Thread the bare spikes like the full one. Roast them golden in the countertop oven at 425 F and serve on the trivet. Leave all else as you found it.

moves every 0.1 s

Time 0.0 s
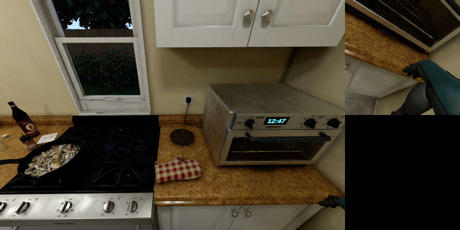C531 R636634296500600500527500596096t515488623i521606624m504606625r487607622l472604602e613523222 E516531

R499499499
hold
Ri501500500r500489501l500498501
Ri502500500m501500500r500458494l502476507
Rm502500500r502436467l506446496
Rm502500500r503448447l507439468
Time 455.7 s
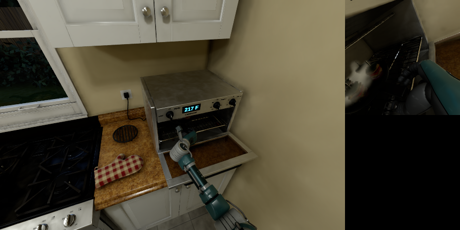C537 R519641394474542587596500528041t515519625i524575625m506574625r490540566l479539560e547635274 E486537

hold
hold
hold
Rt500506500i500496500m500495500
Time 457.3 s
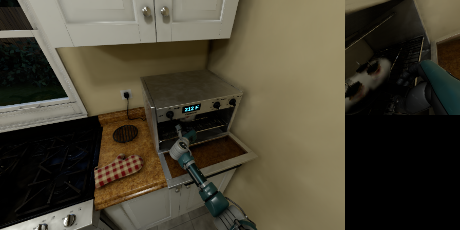C537 R519641395475542587596500528021t515531624i524566625m506566625r490540563l479539556e547635275 E486537

Rt503529488i498485496m500484494r500500497l500500498
Rt504533486i498484495m499482493r500500497l500500498
Rl500500498
R502500491t504533485r500501497l500501498
R507500478i498488496l500501498
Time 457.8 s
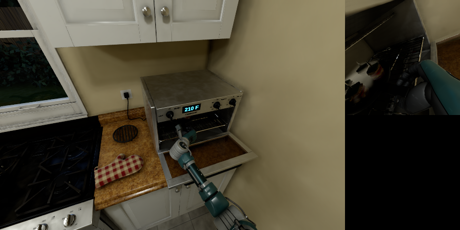C537 R519640395475542587596499528019t514531624i524564624m505566625r491540559l479540553e548635275 E486537

R512500464
R514500456m500482492r499501499l500501499e523508467
R515500454e525506465
R515500455e525504464
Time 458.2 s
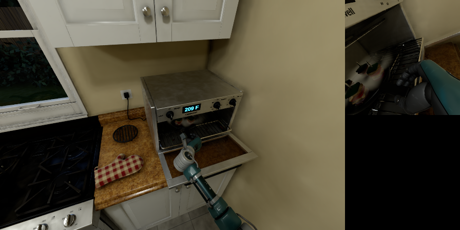C537 R524640379475542587596499528019t514531624i524564624m505566625r490541557l478541551e556638262 E486537

R515500455r500502499e524502463
R515500455e523500462
R516500455e523498461
R516500455e523495461
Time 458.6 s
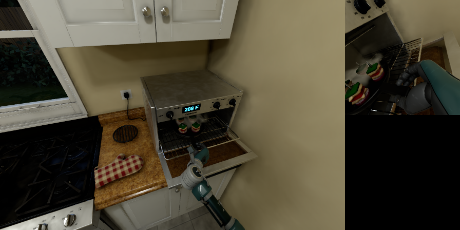C537 R531640362475542587596499528019t514531624i524564624m506566625r490543556l478541551e565639247 E486537

R516500455e523492461
R515500455500500501500e522489460
R514500455e522487459
R514500454e522484458
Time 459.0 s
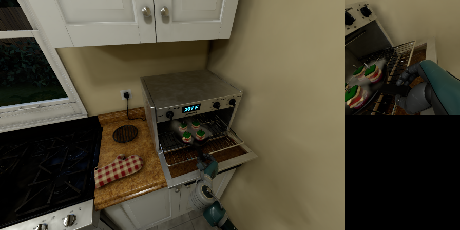C537 R537640344474542587596499529018t514533624i524564625m506567626r490543556l478541551e573635230 E486537

R513500457t506530486i497487495m500479490e520482461
R512500463e517482466
R508500474e511487477
R503500487e506493489
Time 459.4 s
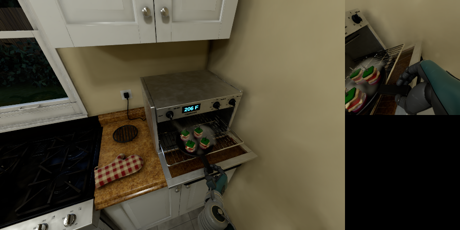C537 R541640330474542587596500529018t514533623i524563624m508568626r490543556l478541551e580629217 E486537

R500500496
hold
hold
R495500511t507530487
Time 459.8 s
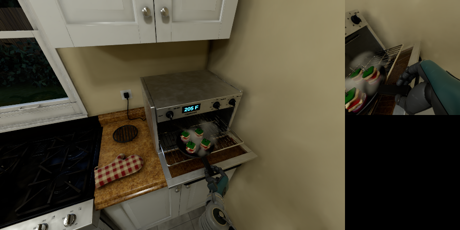C537 R541641329474542587596500529018t514533623i524563624m508568626r490543556l478541551e580628216 E486537

R491500523
R487500534e485517533
R485500539e484516538
R484500541e483514539
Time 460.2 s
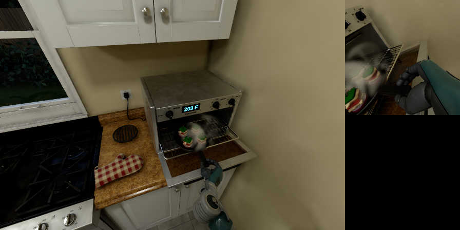C537 R538640341474542587596500529018t514533623i524563624m508567626r490543556l478541551e575634228 E486537

R484500540t508530487i498488496m498478489e482511538
R485500538e482509536
R485500537e482508535
R485500537e482506535
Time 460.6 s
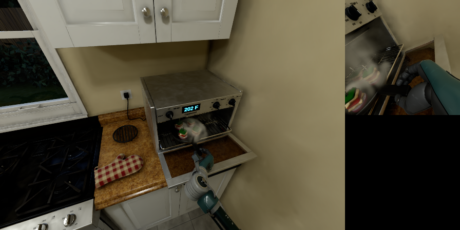C537 R532641357474542587596500528018t514533623i524563624m508567626r490543556l478541551e567638242 E486537

R485500536e482503534
R487500531
R490500524
R493500513t508530487
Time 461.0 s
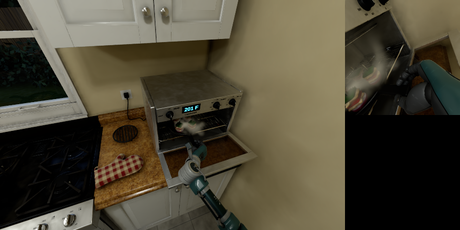C537 R528641369475542587596499528018t515533623i524563624m508567626r490543556l478541551e560639254 E486537

hold
hold
hold
Rt504516495i498494498m498488495
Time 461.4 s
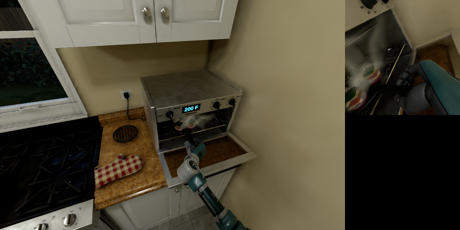C537 R527641371474542587596500528018t515532624i524563624m508567626r490543556l478541551e559639255 E486537

Rt500501500i500501500m500499500
Rt500499500m500501500
Rt501499500i500502500m501501500
R500500499t501498499i500503500m501502499
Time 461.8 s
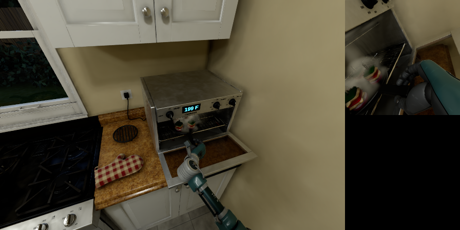C537 R527641371474542587596500528022t515530624i525564624m508570626r490543556l478541551e559639255 E486537

Rt501498500i500504501m500502500
Rt500490500i500512501m499507499r500498503l500499502
Rt500490501i500514501r500497504l500498505
Ri499511500m499503499r500498506
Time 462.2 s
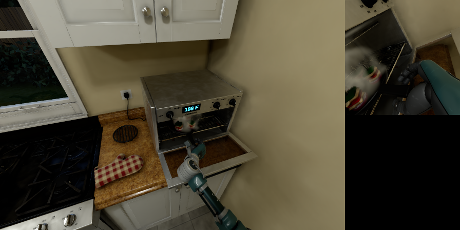C537 R527641371474542587596500528040t515521624i525577625m507576625r490541559l478540554e559639255 E486537

Ri499502500m499499500
Ri499496500l501500502
Rr500500502
R500498492r500500502l500500502
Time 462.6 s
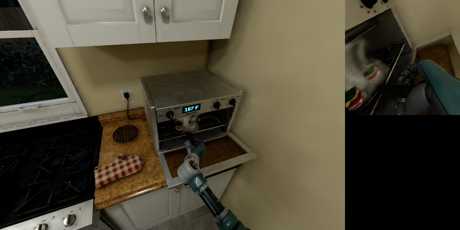C537 R527641371474542587596500528041t515519624i524575625m506574625r490541563l479539557e560639255 E486537

R501495479r500500502l500500502
R502492468498499501500r500500502e514499479
R502491464496497504500r500500502l501500501e518497478
R501494472493494507500
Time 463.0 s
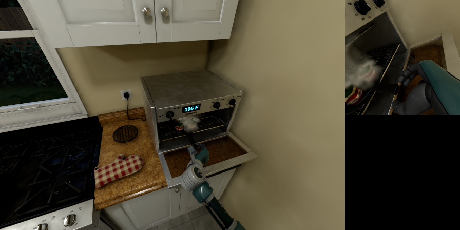C537 R528638359470545584595505531040t515519624i523574625m506574625r490540566l479539559e564639248 E486537

R499498486490492509500
R497499496489491511500
R496499499488491512500
R496500499488490512500e519490510
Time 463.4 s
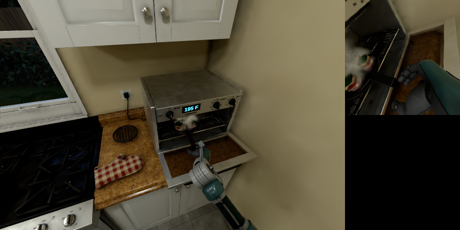C537 R526638356453551572588525540040t515519624i523574625m506574625r490540566l479539559e570637247 E486537

R497499498488490511500
R497500498488490511500
R497500497488490511500
R496500498488490512500
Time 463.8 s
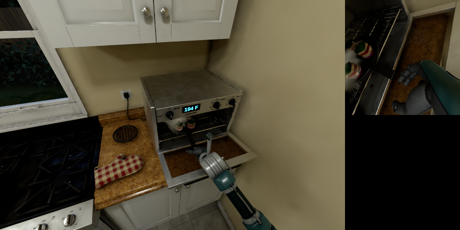C537 R525639356438553557578543546040t515519624i523574625m506574625r490540566l479539559e577633251 E486537

R496501498488490512500
R496501498488490512500
R496501498488490511500e514489512
R496501498488490511500
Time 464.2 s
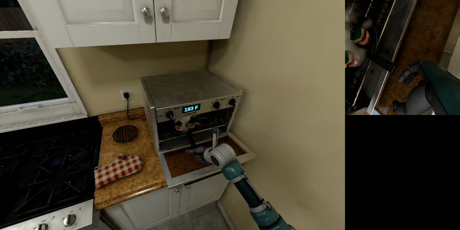C537 R523639355422549539563563546040t515519624i523574625m506574625r490540566l479539559e581629255 E486537

R496501498488490511500
R496501498488490512500
R496501498488490512500
R495501498488490511500
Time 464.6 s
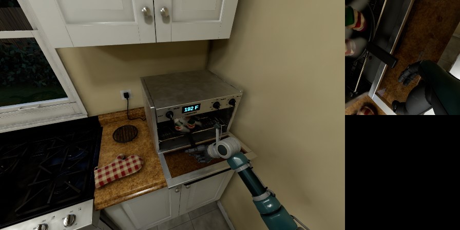C537 R521639354409539517542581541040t515519624i523574625m506574625r490540566l479539559e584626260 E486537

R495501498488490511500
R495502498488490511500
R496502498488491512500
R495502498488491512500
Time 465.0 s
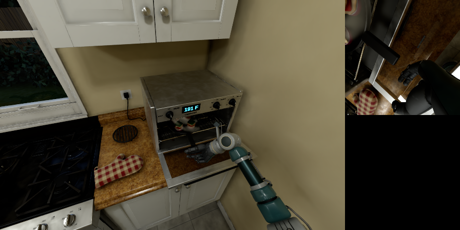C537 R519640353403524499523592530040t515519624i523574625m506574625r490540566l479539559e582625266 E486537

R495502498488490511500
R494502498488490511500
R494502498489490511500
R495502497490491510500
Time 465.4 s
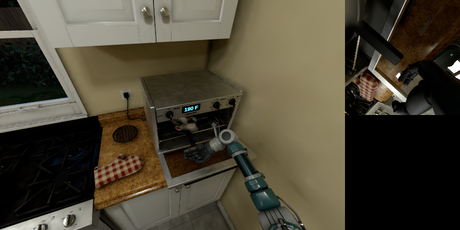C537 R517640352402509484506598518040t515519624i523574625m506574625r490540566l479539559e578625273 E486537

R496501497492493507500
R497500498495496505500
hold
hold
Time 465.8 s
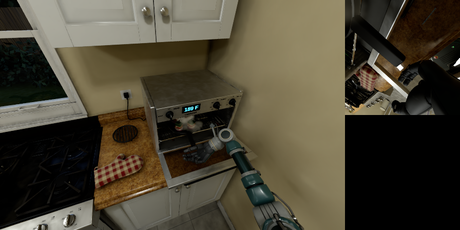C537 R516640351403499477497599510040t515519624i523574625m506574625r490540566l479539559e576624276 E486537

hold
Ri498493501m497492501r500498504l501499504
Ri499487497m498486495r499501507l500501507
Ri499486497m499486495r499501507l500501507
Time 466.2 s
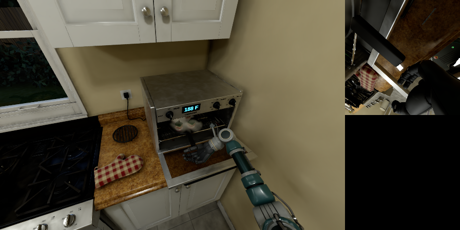C537 R516640351403500477497599510031t515519624i522565624m504564623r490540571l479539564e576624276 E486537

Ri499486496m500486494r500501506l500502507
Ri499489497m500489496r500499505l500501505
Ri499489497m500489496r500498504l501500504
Ri499489496m501490495r500498504l501499504
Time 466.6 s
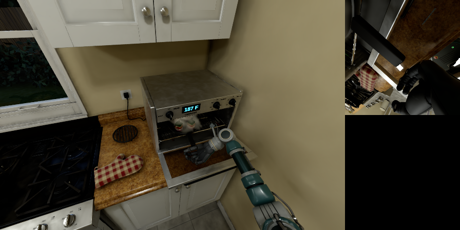C537 R516640351403500477497599510016t515519624i521550620m504550617r490539578l479540571e576624276 E486537

Ri499490496m501492496r500499504
Rr500499504l500499504
Rr500499504l500500504
Rr500499504l501500504
Rm500499500r500499504l501500504
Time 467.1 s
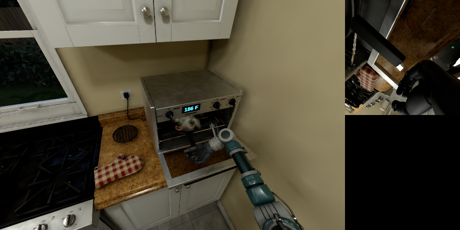C537 R516640351403500477497599510009t515519624i520542616m505543614r490538584l480539576e576624276 E486537

R499500500r500499504l501500503
R496501506r500499504l500500504
R493502514r500499504l500500504
R491502520r500500504
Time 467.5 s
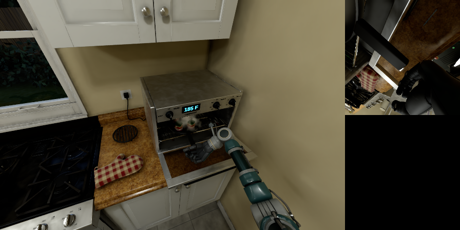C537 R516641353403500477497599510008t515519624i520542616m505543614r490537589l480539580e574624279 E486537

R491502523r500500504l500500504
R491501526r500500504
R492499529r500500504l500500504
R491498531r500501504l500501504
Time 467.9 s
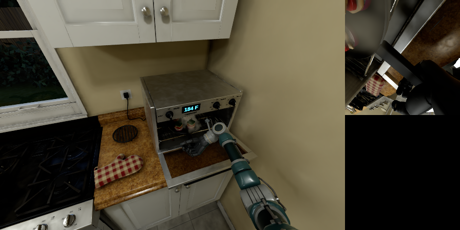C537 R513642364403499478497599510008t515519624i520542616m505543614r490537594l480539585e567620289 E486537

R490499531500500499500r500501505l500501504
R491499528r500501504l500501504
R493498522r500501504l500501504
R496498512r500501504l500501504
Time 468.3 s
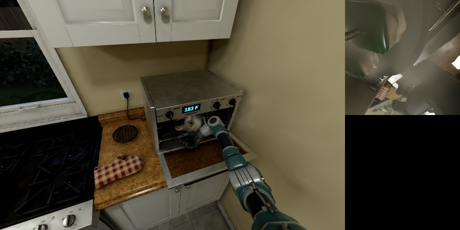C537 R510642377403499477497599510008t515519624i520542616m505543614r490538600l480540591e560612301 E486537

Rr500501504l499502504
Rr500501504l499502504
Rr500501504l499502504
Ri500496496m500495494r501493492l503493492
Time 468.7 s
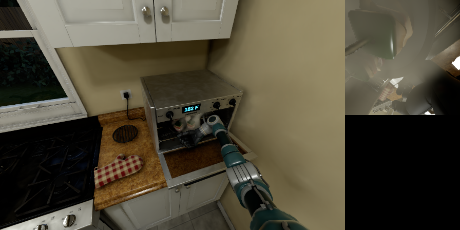C537 R509641378403499478497599510008t515519624i520542616m505543614r490540606l479542596e559611302 E486537

Ri499494495m500490490r501491490l503492492
Ri499493494m500490490r501491490l503493492
Ri500495495m500491490r501493490l502494491
Ri500497496m500492489r501493489l502494491
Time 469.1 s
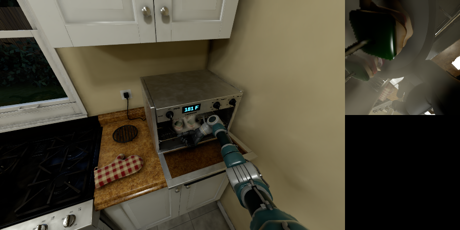C537 R509641378403499478497599510000t515519624i519535610m505532603r491529594l482533586e559611302 E486537

Ri500498496m500494490r501494489l502495491
Ri499498496m500497492r500496491l502496492
Ri499498496m500499494r500499493l501498494
Ri500499496m500500495r500500495l501500495
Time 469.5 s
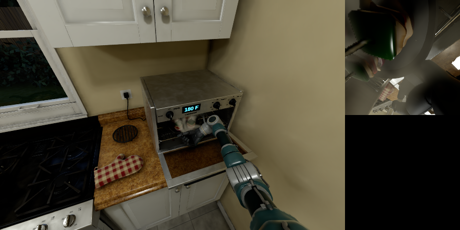C537 R509641378403499478497599510000t515519624i519532605m505526591r492523582l484527574e559611302 E486537

Ri500499496m500500495r500501495l500501496
Ri500499496m500501495r500501495l500501496
Ri500499496m500501496r500501496l500501496
Ri500499496m500501496r500501496l500501496
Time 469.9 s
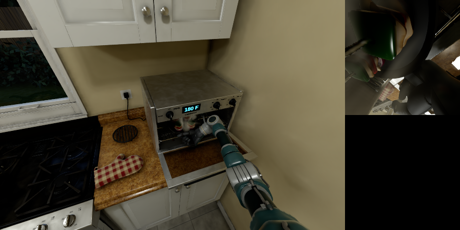C537 R509641378403499478497599510000t515519624i519530599m505527585r492524577l483529569e559611302 E486537

Ri500499496m500501496r499502496l500501496
R499498498502500500500i500499496m500501496r499502496l500501496
R499498498504500500500i500499496m500502496r499502496l500501496
R499497498505500500500i500500496m500502496r500502496l500501496
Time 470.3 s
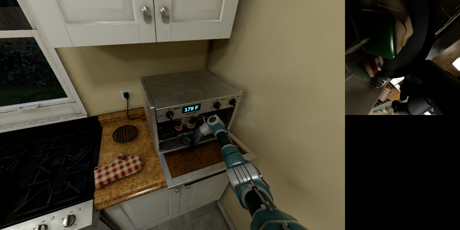C537 R509641378402499478497599512000t515519624i519529594m505528580r492526572l482530565e559612301 E486537

R499496498506500501500i500500496m500502496r500502496l500502496
R500496497506499501500i500500496m500502496r500502496
R499495497506499500500i500500496m500502496r499502497
R498495497507499500500i500500496m500502496r499502497
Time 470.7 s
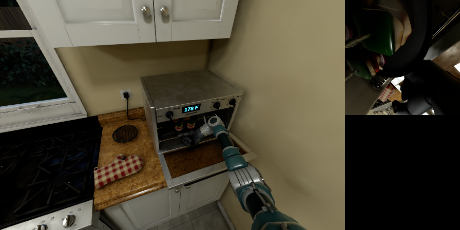C537 R510641378402498478495599516000t515519624i519529589m505531575r492529568l482530562e560613299 E486537

R498495497508499500500i500501496m500502496r499503497
R498494497508499499500i500501496m500503497r499503497
R498493497508499499500i500501496m500503497r499503497l501502499
R499492498509500499500i500501496m500503497r499502497
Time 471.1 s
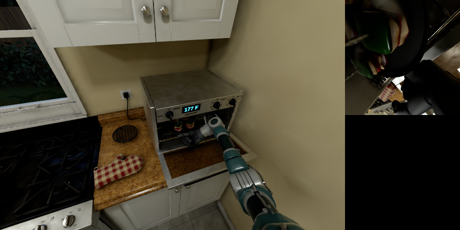C537 R509640377403497478492597521000t515519624i519530584m505534570r491532565l482529562e561615297 E486537

R500492498510500499500i500501496m500503497r499502496
R500490497511500498500i500501496m501503497r499502496
R499489497511500498500i500501496m501503496r499502496
R499488497511500499500i500501496r499502496
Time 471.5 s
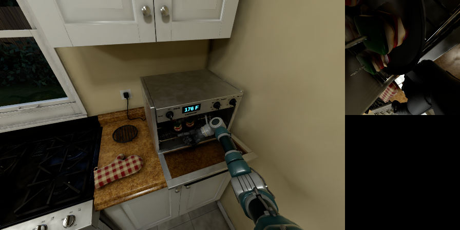C537 R509637377402497478491595529000t515519624i519532578m506538567r491533563l482529562e562616295 E486537

R500489497510500499500i500501496m501502496r499502496
R500489497510500499500i500501496m500503496
R500489497510500499500i500501496m499503497r500502496
R500492498509500498500
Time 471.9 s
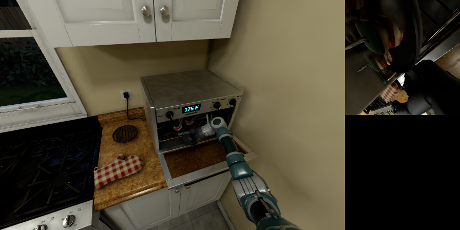C537 R509634376403497478489593536003t515519624i520535575m506539564r491534562l482529562e564618293 E486537

Ri500501495m499502500r499503497
R499495499i500499493m499503499
Ri499499493m499504499
R499496498506500499500
